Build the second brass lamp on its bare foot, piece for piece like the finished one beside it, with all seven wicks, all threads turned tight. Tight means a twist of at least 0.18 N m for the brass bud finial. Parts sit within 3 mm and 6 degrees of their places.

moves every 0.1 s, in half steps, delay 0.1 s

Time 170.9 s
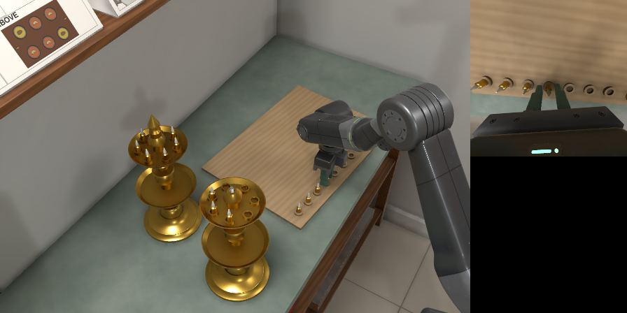C545 R553771491500600500550500586025e574653424

hold
hold
hold
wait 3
R500478498
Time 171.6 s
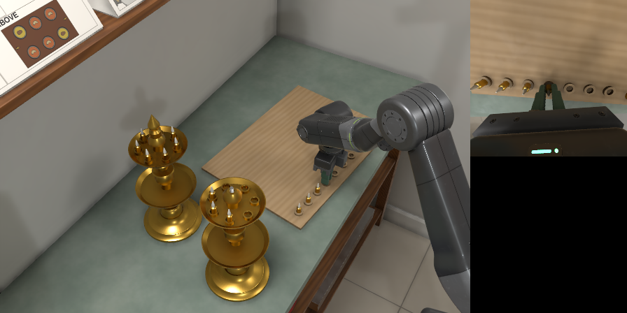C545 R553771491500600500550500586012e573653423

R500458498
R498444492
R494440485
R482442471498498500500
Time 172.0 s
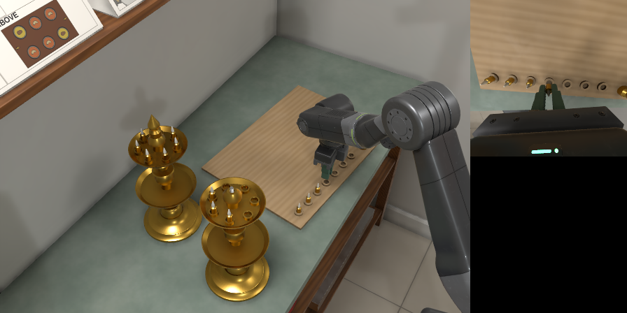C545 R553764491500600500550500586012e575649420

R473444457498496500500
R463440445500494500500
R456434435
R455432431500496500500
